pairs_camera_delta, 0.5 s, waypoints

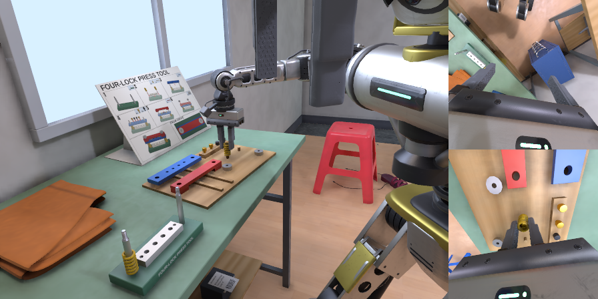R 9 -15 1003, 7 92 37, -89 -11 44, 22. L 53 -62 251, 7 92 38, 20 36 -91, 110. Base. Camera 424, -7 -92 -38

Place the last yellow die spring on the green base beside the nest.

R: position x=-15 y=-30 z=-56 rotation rx=+0.0 ry=+0.0 rz=-0.1 grip=-22 | L: position x=+0 y=+0 z=+0 | base forward=+0 left=+0 turn_left=+0.0
